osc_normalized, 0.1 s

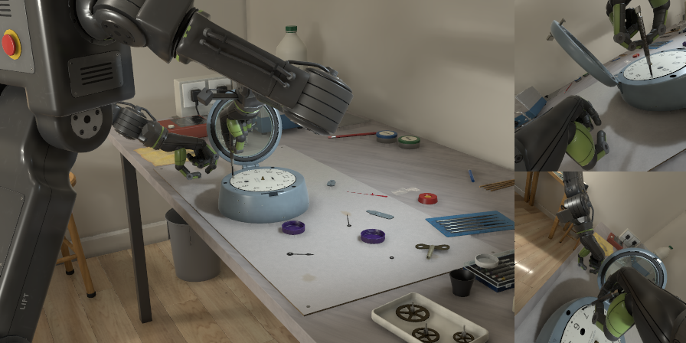R 405 -90 123, 6 8 -99, 49 86 11, 0, tips 17 35 106, 19 52 108, 7 45 63, -10 43 56, -22 41 51. L 449 45 25, 16 -34 -93, -83 47 -31, 3, tips 17 -34 107, 18 -60 107, 6 -43 74, -10 -40 66, -21 -39 59. Base. Camera -638 -989 554, 74 59 -33, 61 -79 -4

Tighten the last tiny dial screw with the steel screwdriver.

[-0.004, -0.008, -0.006, -0.007, 0.001, -0.220, 1.00, 0.000, 0.000, 0.000, 0.000, 0.000, 0.000, 0.000, 0.000, 0.000, 0.000, 0.000, 0.000, 0.000, 0.000, 0.000, 0.000, 0.000, 0.000, 0.000, 0.000, 0.000, 0.94, 0.000, 0.000, 0.000, 0.000, 0.000, 0.000, 0.000, 0.000, 0.000, 0.000, 0.000, 0.000, 0.000, 0.000, 0.000, 0.000, 0.000, 0.000]
